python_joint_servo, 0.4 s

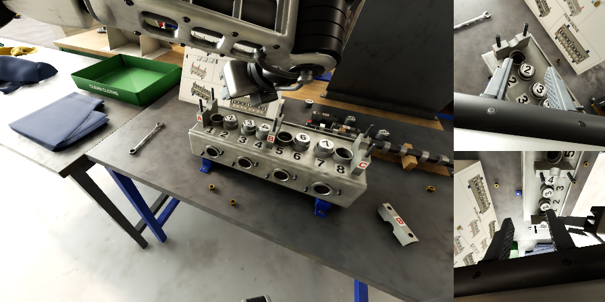R joints 134 44 -122 79 -47 83 137, 500 -234 314, 12 32 -94, -94 34 0, 45. L joints 118 -11 -104 88 -108 91 113, 471 -92 240, 74 19 -64, 25 -97 0, 45. Torso joints 379. Base. Head -9 46. Camera 116 -13 433, 69 -11 -72, -16 -99 0
right.servo_j([2.341, 0.770, -2.126, 1.373, -0.828, 1.448, 2.398])
right.gripper.move(0.045)
left.servo_j([2.065, -0.189, -1.818, 1.533, -1.877, 1.582, 1.964])
left.gripper.move(0.045)
torso.move(0.379)
base.move(0.000, 0.000, 0.000)
head.move(-0.161, 0.804)

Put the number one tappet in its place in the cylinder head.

right.servo_j([2.350, 0.778, -2.126, 1.386, -0.830, 1.448, 2.404])
left.servo_j([2.069, -0.191, -1.814, 1.536, -1.875, 1.587, 1.967])
base.move(0.075, -0.002, -0.063)
